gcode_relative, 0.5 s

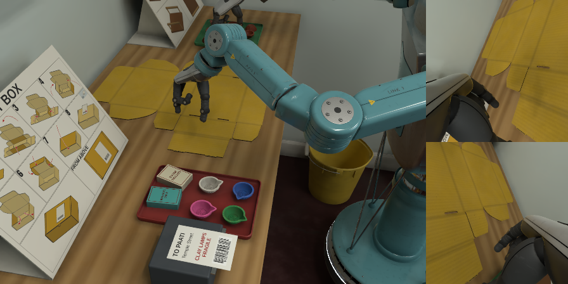R 684 -236 109, -1 -23 -97, 91 41 -10, 40, tips 15 7 125, 15 80 125, 6 44 74. L 680 247 109, -1 24 -97, -91 39 11, 43, tips 15 -7 125, 15 -85 126, 6 -44 74. Base. Camera 443 1048 700, 17 -75 -64, -98 -22 0

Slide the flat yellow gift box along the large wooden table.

T1 G91 G1 X25.9 Y-0.3 Z-33.0 A0.0 B0.0 C0.0 S39.4
T1 M100 (thumb) 0.0 -8.5 -0.8
T1 M100 (index) -0.8 15.5 0.8
T1 M100 (middle) 0.0 0.1 2.9
T2 G91 G1 X25.7 Y1.0 Z-31.3 A0.0 B0.0 C0.0 S39.2
T2 M100 (thumb) 0.0 9.0 0.1
T2 M100 (index) 0.0 -11.9 1.0
T2 M100 (middle) 0.0 0.0 2.6
